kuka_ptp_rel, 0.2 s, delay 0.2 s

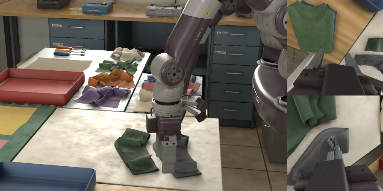R joints -41 48 21 84 -24 43 74, 388 11 839, 0 -37 -93, -23 -90 36, 6. L joints 27 37 -3 118 0 29 -12, 393 359 943, 0 0 -100, 26 -96 0, 70. Torso joints 723. Base. Camera 336 1318 1456, 11 -93 -34, -99 -12 2

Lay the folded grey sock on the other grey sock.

R: PTP_REL {A1 0.06, A2 -0.13, A3 0.02, A4 0.11, A5 -0.12, A6 -0.06, A7 -0.16}
R: GRIP(0.1)
